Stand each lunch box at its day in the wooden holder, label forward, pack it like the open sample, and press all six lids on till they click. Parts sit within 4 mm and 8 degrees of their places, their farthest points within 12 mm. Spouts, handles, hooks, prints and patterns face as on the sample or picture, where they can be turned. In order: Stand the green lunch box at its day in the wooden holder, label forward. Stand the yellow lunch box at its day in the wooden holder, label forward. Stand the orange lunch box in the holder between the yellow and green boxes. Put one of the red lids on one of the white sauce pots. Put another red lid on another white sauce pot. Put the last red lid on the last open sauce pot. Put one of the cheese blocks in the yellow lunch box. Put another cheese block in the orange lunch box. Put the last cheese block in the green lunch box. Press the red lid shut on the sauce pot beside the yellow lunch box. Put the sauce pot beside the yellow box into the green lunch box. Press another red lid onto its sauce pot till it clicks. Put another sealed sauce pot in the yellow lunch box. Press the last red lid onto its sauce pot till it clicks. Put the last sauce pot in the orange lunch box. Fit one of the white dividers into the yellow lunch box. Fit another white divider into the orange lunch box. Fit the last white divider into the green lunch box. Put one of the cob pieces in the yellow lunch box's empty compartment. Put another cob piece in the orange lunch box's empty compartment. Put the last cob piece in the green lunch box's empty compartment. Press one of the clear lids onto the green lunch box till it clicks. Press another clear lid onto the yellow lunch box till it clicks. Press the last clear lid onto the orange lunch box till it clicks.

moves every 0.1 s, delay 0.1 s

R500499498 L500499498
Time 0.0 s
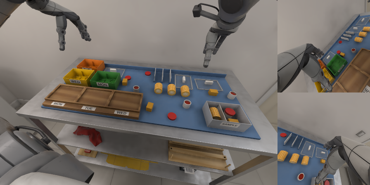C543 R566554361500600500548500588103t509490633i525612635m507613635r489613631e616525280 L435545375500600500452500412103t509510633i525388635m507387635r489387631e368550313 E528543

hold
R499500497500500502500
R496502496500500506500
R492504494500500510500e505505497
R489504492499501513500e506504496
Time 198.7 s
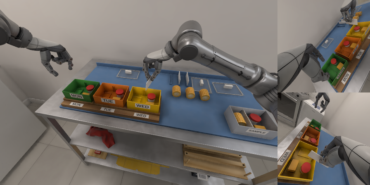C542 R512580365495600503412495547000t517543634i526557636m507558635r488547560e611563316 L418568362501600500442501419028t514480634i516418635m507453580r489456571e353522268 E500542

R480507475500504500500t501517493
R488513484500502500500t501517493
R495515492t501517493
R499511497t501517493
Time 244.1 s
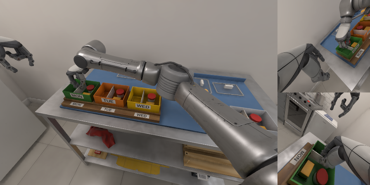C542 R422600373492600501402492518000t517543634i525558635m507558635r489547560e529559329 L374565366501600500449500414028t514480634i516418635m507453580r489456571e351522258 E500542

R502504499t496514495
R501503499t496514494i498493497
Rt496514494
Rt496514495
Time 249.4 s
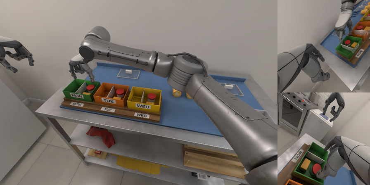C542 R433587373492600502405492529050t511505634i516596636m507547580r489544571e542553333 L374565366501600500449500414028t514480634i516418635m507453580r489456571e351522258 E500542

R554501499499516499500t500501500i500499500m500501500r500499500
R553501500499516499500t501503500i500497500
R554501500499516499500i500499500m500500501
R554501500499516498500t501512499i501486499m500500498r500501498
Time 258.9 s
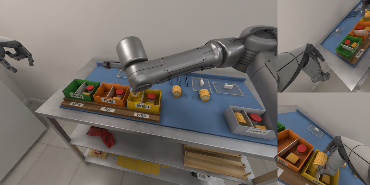C542 R496588357500600500519500598030t513517634i516579635m507548568r489546560e581533330 L374565366501600500449500414028t514480634i516418635m507453580r489456571e351522258 E500542

R501519499t499509499
R501517498t499509499
R501514498t499509499
R501511499t499509499
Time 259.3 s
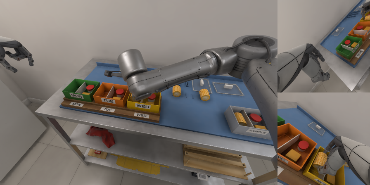C542 R496596357500600500519500598030t513517634i516579635m507548568r489546560e581539331 L374565366501600500449500414028t514480634i516418635m507453580r489456571e351522258 E500542

R501509499t499508499
R501506499t499508499
R501503499t499509499
Rt499509499
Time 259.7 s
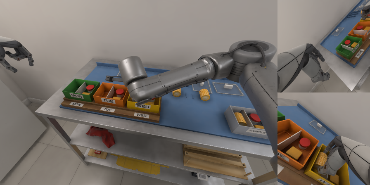C542 R496601357500600500519500598030t513517634i516579635m507548568r489546560e580542331 L374565366501600500449500414028t514480634i516418635m507453580r489456571e351522258 E500542

Rt499509499
Rt499509499
Rt499509499
Rt499509499
Rt499509499
Rt499509499
Rt499509499
Rt499504500i500496500
Rt500501500i500499500
Rt500499500i500501500
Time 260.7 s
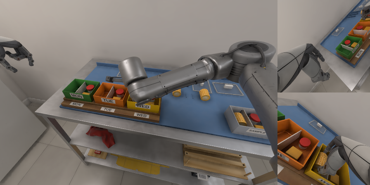C542 R496601357500600500519500598031t513516634i516579636m507548568r489546560e580542331 L374565366501600500449500414028t514480634i516418635m507453580r489456571e351522258 E500542

hold
Ri500501500
Rt500499500i500501500
Rt499496500i500504500
hold
Rt500498500i500504500m500499502r500499502
Rt500501500m500499506r500499506
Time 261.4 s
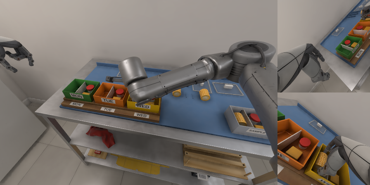C542 R496601357500600500519500598038t512512634i516584635m507548568r489546560e580542331 L374565366501600500449500414028t514480634i516418635m507453580r489456571e351522258 E500542

Rt500503500i500502500m500498508r500499506
Rm500500506r500499505
Ri500502500m500500503r500499503
Rr500499502
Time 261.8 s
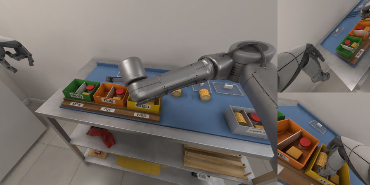C542 R496601357500600500519500598036t513514634i516585635m507546576r489545566e580542331 L374565366501600500449500414028t514480634i516418635m507453580r489456571e351522258 E500542

Ri500502500m500500501
R501495499
R501488499i500503500e500491500
R501478499e501485499
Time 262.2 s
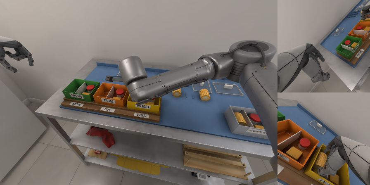C542 R496600357500600500519500598036t513514634i516587635m507547577r489544568e581542331 L374565366501600500449500414028t514480634i516418635m507453580r489456571e351522258 E500542

R501467499i501500500e501480498
R511468500t499496500i500503500m500500501r500500501e510482495
R529479503m500500502r500500502e528486490
R544493505m500500502r500500502
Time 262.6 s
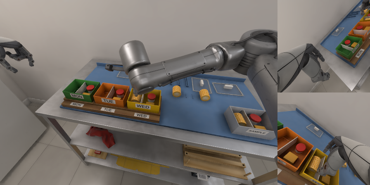C542 R499588358500600500519500598039t512512634i516590636m507547578r489544569e583534330 L374566366501600500449500414028t514480634i516418635m507453580r489456571e351522258 E500542

R551501506m500500502r500500502
R553505506500501500500
R552506506
R551506505e544502474
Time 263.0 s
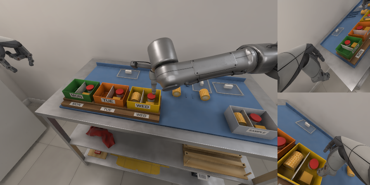C542 R520589361500600500520500598042t512510634i516591635m507547580r489544571e602534322 L374565366501600500449500414028t514480634i516418635m507453580r489456571e351522258 E500542

R552506505e540501472
R553506506500501500500e539503470
R553507506e537503468
R553507506e533501467
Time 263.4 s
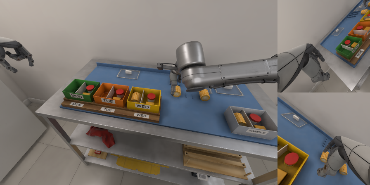C542 R543592364500600500520500598042t512510634i516591635m507547580r489544571e620536310 L374565366501600500449500414028t514480634i516418635m507453580r489456571e351522258 E500542

R552506506
R552505506500501500500
R552506506
R551506505
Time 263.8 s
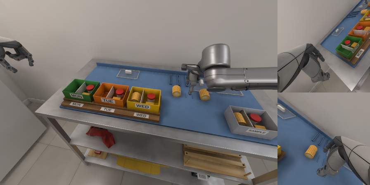C542 R565595367500600500521500598042t512510634i516591635m507547580r489544571e634536295 L373565366501600500449500414028t514480634i516418635m507453580r489456571e351522258 E500542

R548506505
R543505505501501500500e512496477
R536504504
R526505502
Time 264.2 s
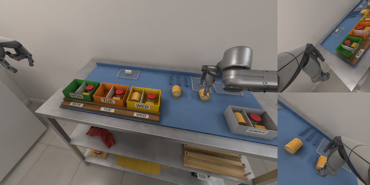C542 R585598369500600500522500598042t512510634i516591635m507547580r489544571e642535282 L373565366501600500449500414028t514480634i516418635m507453580r489456571e350522258 E500542

R515508501
R508508500
hold
hold
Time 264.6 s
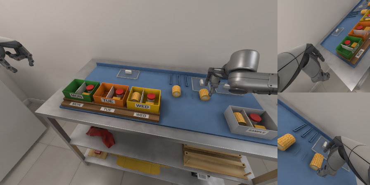C542 R591601370500600500522500598042t512510634i516591635m507547580r489544571e644535278 L373565366501600500449500414028t514480634i516418635m507453580r489456571e351522258 E500542

hold
hold
hold
R499505500
R498511501
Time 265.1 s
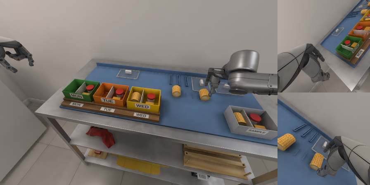C542 R590601370500600500522500598042t512510634i516591635m507547580r489544571e644535278 L373565366501600500449500414028t514480634i516418635m507453580r489456571e351522258 E500542

R499512501
R500510500
R500508499500500500500
R501505498
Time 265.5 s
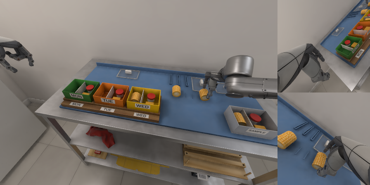C542 R590606370500600500522500598042t512510634i516591635m507547580r489544571e644538279 L373565366501600500449500414028t514480634i516418635m507453580r489456571e351522258 E500542

R501502499
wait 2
Rt500499500i500499500
Rt500503500i500495500
Rt501506500i500492500
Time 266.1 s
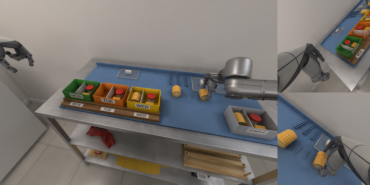C542 R590607370500600500522500598042t512510634i516591635m507547580r489544571e644538279 L373565366501600500449500414028t514480634i516418635m507453580r489456571e351522258 E500542

R500499499t501509500i500490500
Rt501509500i500495500
Rt499498500i500499500
Rt499500499i500495499m500500499r500500499
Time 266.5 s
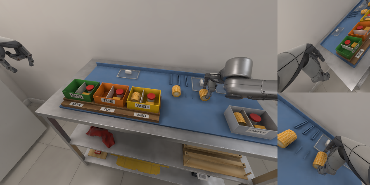C542 R590607370500600500522500598031t513517634i516583636m507547580r489544571e644538279 L373565366501600500449500414028t514480634i516418635m507453580r489456571e351522258 E500542

Rt499504499i501491498m500500496r500500497
Rt500505499i501492499
Rt500509499i501492499m500500497r500500497
Rt500509499m500500497r500500497
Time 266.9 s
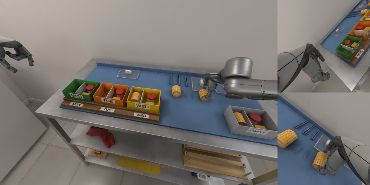C542 R590607370500600500522500598031t513516634i517579635m507547576r489544569e644539279 L373565366501600500449500414028t514480634i516418635m507453580r489456571e351522258 E500542

Rt500509499i500492499m500500497r500500497
Rt500509499m500500497r500500497
R500498499t501508499m500500497r500501497
R500491499
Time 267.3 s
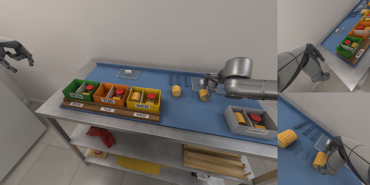C542 R590607370500600500522500598030t513517634i516579635m507547573r489544565e644539279 L373565366501600500449500414028t514480634i516418635m507453580r489456571e351522258 E500542

R500482499t500508500i501492499m500500497r500501497
R497471499
R491463498t500508500m500501498r500501498
R478461498t500508499e491485512
